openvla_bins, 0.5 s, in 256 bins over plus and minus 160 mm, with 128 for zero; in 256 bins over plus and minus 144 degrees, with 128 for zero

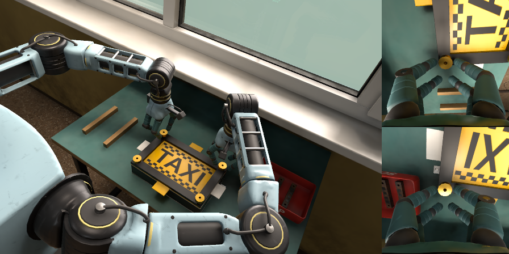R 104 102 823, -10 69 72, -91 -36 22, 28, tips 18 -22 129, 19 22 130, -19 13 126, -19 -13 127. L -103 6 889, -10 69 72, -60 54 -60, 29, tips 19 23 130, 19 -23 130, -19 -14 127, -19 14 127. Base. Camera 731, 10 -69 -72

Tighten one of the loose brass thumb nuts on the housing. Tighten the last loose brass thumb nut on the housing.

113 130 123 134 89 88 79 128 126 129 128 129 128 128 133 130 128 123 130 129 139 118 134 89 88 78 127 129 128 128 127 128 128 125 129 128 131 130 128 128 128
